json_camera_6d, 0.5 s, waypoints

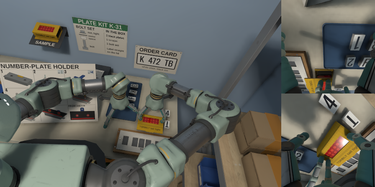R 58 110 909, -9 67 74, -9 73 -67, 111, tips 0 -64 147, 54 32 147, -54 32 147. L -110 108 923, -7 66 75, -40 -71 58, 142, tips 0 109 127, 94 -55 130, -97 -55 127. Base. Camera 800, 9 -66 -75
{"right": {"position": [0.058, 0.110, 0.909], "rotation": [0.992, 0.129, 0.008, -0.090, 0.735, -0.672], "gripper": 0.111, "thumb": [0.000, -0.064, 0.147], "index": [0.054, 0.032, 0.147], "middle": [-0.054, 0.032, 0.147]}, "left": {"position": [-0.110, 0.108, 0.923], "rotation": [-0.913, 0.255, -0.317, -0.400, -0.706, 0.585], "gripper": 0.142, "thumb": [0.000, 0.109, 0.127], "index": [0.094, -0.055, 0.130], "middle": [-0.097, -0.055, 0.127]}, "base": [0.000, 0.000, 0.000]}

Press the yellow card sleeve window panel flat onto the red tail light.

{"right": {"position": [0.058, 0.112, 0.906], "rotation": [0.989, 0.148, -0.017, -0.121, 0.738, -0.664], "gripper": 0.107, "thumb": [0.000, -0.064, 0.147], "index": [0.053, 0.029, 0.147], "middle": [-0.053, 0.029, 0.147]}, "left": {"position": [-0.110, 0.107, 0.926], "rotation": [-0.910, 0.252, -0.329, -0.405, -0.709, 0.577], "gripper": 0.142, "thumb": [0.000, 0.110, 0.126], "index": [0.095, -0.056, 0.128], "middle": [-0.093, -0.052, 0.131]}, "base": [0.000, 0.000, 0.000]}
